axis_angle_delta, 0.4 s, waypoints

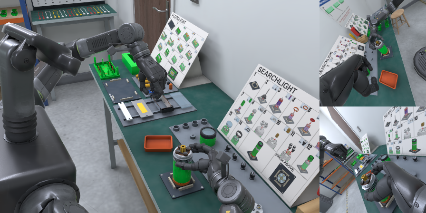R 469 -52 918, -41 88 -26, 91 42 0, 67, tips 15 6 125, 24 88 125, 6 88 125, -10 40 66, -22 39 60. L 481 179 1007, 0 1 -100, -24 97 1, 11, tips 18 -29 106, 18 -66 108, 6 -43 74, -10 -40 66, -21 -39 60. Base. Camera 33 -611 1533, 44 72 -53, 85 -52 0

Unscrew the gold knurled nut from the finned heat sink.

right position: -0.4 0.7 -0.2; rotation: -0.66 -0.65 -0.37 0.1; gripper: 3.9; thumb: 0.0 1.5 0.0; index: 0.0 -0.7 0.0; middle: 0.0 -1.0 0.0; ring: 0.0 0.0 0.0; little: 0.0 0.0 0.0
left position: -0.8 -10.4 0.0; rotation: 0.00 0.00 -1.00 28.1; gripper: 1.1; thumb: 0.0 0.0 0.0; index: 0.0 0.0 0.0; middle: -0.1 0.0 0.0; ring: 0.0 0.0 -0.1; little: 0.0 0.0 0.0
base: 0.0 0.0 0.0
